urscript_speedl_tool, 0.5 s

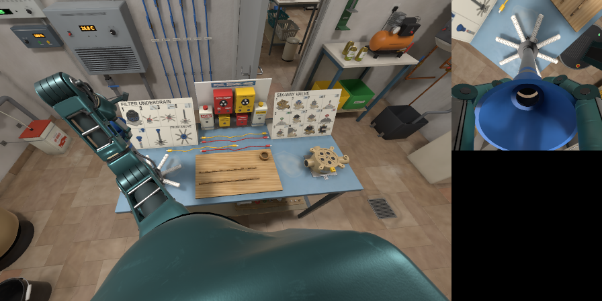R -392 451 382, -2 100 0, 31 1 -95, 46, tips 0 -30 151, 28 16 152, -27 16 151. Base. Head -26 55. Camera 1711, 0 82 57, 100 0 0

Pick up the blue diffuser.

speedl(in_tool([0.000, 0.000, 0.038, 0.00, 0.00, 0.00]), a=5)
rq_move(201)
set_thumb([0.000, -0.002, 0.000])
set_index([0.000, 0.002, -0.001])
set_middle([0.000, 0.000, 0.002])
set_base([0.000, 0.000, 0.000])
set_head([0.00, 0.00])
